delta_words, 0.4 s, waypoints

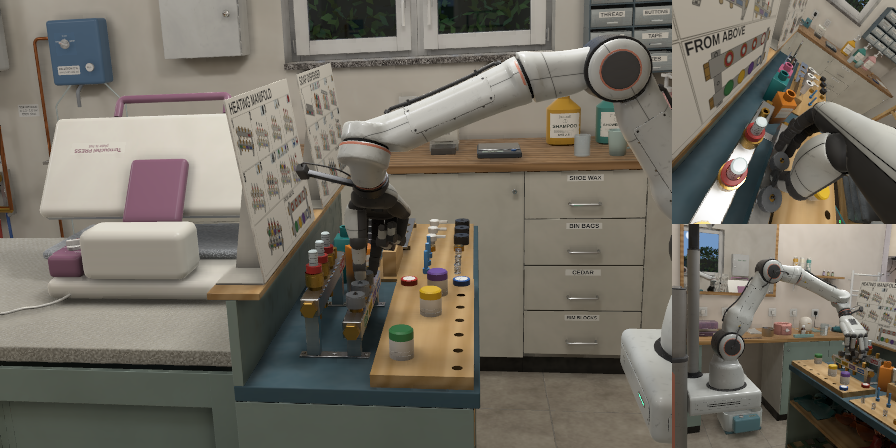R 28 466 1447, -9 100 -1, 25 3 97, 32, tips 21 40 176, 34 94 178, 9 94 177, -14 60 82, -31 58 75. Base. Camera 1435, -1 25 97, 100 5 0

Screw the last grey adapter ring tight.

R right 2 up 1 near 1 tipaway 1 ccw 39 tipright 2 open 1t501499500i500501500m500500500r500499506l500499505 B500500500
